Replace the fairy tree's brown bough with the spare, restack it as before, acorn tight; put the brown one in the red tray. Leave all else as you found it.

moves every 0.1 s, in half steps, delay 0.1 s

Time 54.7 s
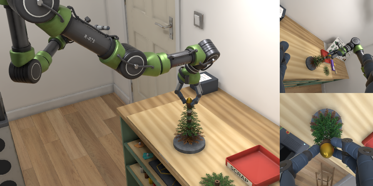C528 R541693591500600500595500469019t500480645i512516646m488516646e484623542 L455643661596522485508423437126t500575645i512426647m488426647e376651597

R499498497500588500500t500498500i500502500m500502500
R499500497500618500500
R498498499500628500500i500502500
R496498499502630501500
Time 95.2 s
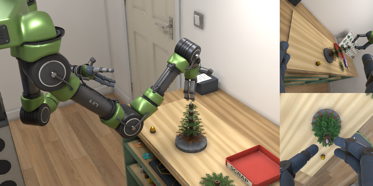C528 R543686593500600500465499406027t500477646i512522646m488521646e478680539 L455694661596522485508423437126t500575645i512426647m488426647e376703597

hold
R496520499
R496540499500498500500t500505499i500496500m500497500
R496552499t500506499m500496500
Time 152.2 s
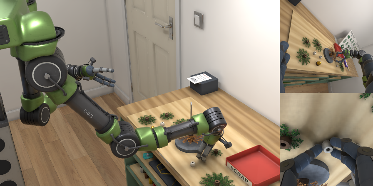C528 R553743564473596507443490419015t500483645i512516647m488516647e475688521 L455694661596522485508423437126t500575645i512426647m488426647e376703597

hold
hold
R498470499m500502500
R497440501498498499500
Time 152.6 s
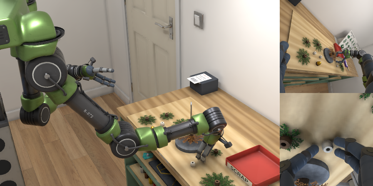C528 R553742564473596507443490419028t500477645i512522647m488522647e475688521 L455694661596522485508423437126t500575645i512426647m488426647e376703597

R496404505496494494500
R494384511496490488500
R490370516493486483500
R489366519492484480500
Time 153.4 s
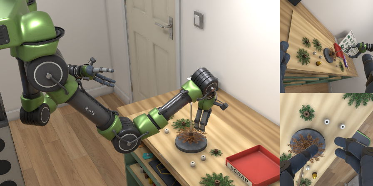C528 R551703569492600496455493411029t500477645i512523647m488523647e477685528 L455694661596522485508423437126t500575645i512426647m488426647e376703597

R480438537486474467500
R483462530486472467500
R485476524486472467500
R487482523486472467500
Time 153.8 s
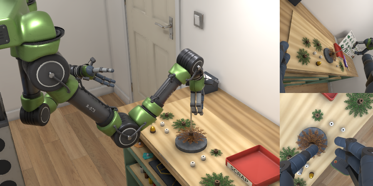C528 R549692576513598488468492405029t500477645i512523647m488523647e473686533 L455695661596522485508423437126t500575645i512426647m488426647e376703597

R487484523487474465500
R485486522487474465500
R485488522486474467500
R485490524486472467500
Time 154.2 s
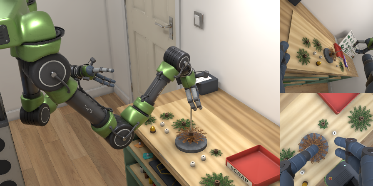C528 R547689580536592483483489402029t500477645i512523647m488523647e466689535 L455694661596522485508423437126t500575645i512426647m488426647e376703597

R485492524486472467500
R485492524487472465500
R485492524487474465500
R485496524487474465500
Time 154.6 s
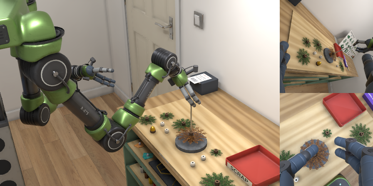C528 R545687585557581484497482402029t500477645i512523647m488523647e459693534 L455695661596522485508423437126t500575645i512426647m488426647e376703597

R487498525486474467500
R487498523486472467500
R487498523488474468500
R486500521489476471500
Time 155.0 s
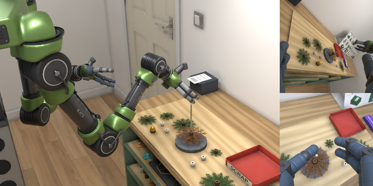C528 R544686590574566488509473404029t500477645i512523647m488523647e452696532 L455694661596522485508423437126t500575645i512426647m488426647e376703597

R489500517492480476500
R491500512493486483500
R495500507495492490500
hold
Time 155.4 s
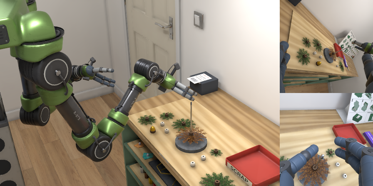C528 R542686593584554494515466407029t500477645i512523647m488523647e447698529 L455694661596522485508423437126t500575645i512426647m488426647e376703597

hold
R499498497
hold
R499502497
R499526497502500501500
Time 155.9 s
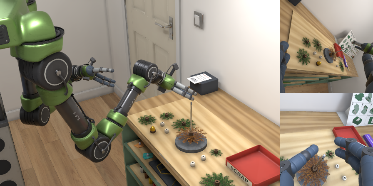C528 R542687593584554494515465407029t500477645i512523647m488523647e447698529 L455694661596522485508423437126t500575645i512426647m488426647e376703597

R499556497
R499588496502500501500
R498606495
R497616497
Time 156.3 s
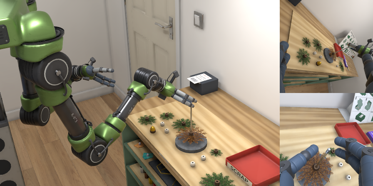C528 R542700593584554494515466407029t500477645i512523647m488523647e443700524 L455695661596522485508423437126t500575645i512426647m488426647e376703597

R499618497
R498618499
R499612497t500503500i500496500m500496500
R496594499t500508500i500492500m500492500
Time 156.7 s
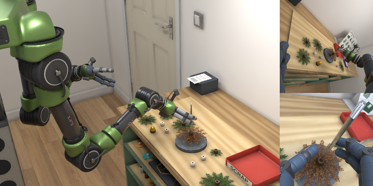C528 R542721593584554494515466407028t500477645i512522647m488522647e438701520 L455694661596522485508423437126t500575645i512426647m488426647e376703597

R497570497t500503499i500497499m500497499
R498540499t500502500i500497500m500497500
R499518497t500504500i500495500m500495500
Rt500503501i500496501m500496501
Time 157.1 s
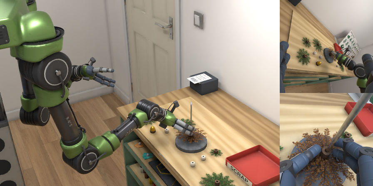C528 R542730593584554495515466407017t500483645i512517647m488517647e437702519 L455694661596522485508423437126t500575645i512426647m488426647e376703597

R499502497t500503501i500495500m500495500
Rt500499500i500499499m500498499
Rt500502499i500498499m500496498
Rt500503498i500498498m500495497
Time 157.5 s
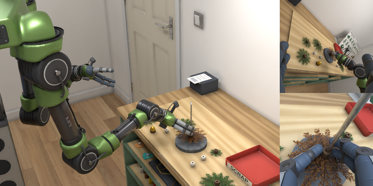C528 R542730593584554495515467407012t500485645i512513646m488516647e437702519 L455694661596522485508423437126t500575645i512426647m488426647e376703598

Rt500504499i500497499m500494498
hold
hold
R499470497
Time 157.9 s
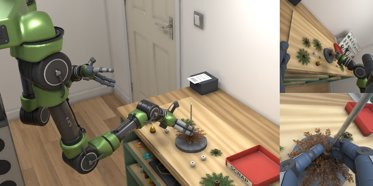C528 R542731593584554495515467407010t500487645i512511645m488516647e437702519 L455694661596522485508423437126t500575645i512426647m488426647e376703598

R499438497
R501398498503500499500t500502499
R499378497t500501499i500500501m500497499
R499366497
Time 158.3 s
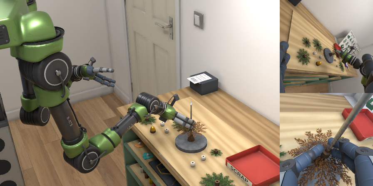C528 R542716593584554495516467407010t500486645i512511646m488515646e439701520 L455694661596522485508423437126t500575645i512426647m488426647e376703597

R499364497
R498372499
R501384498t500503499i500499499
R504408495t500502500i500500499
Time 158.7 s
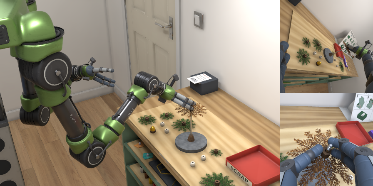C528 R542691593584554495516467407010t500486644i512511646m488515646e444699526 L455695661596522485508423437126t500575645i512426647m488426647e376703597

R511430487
R529458474
R549480458
R573496439
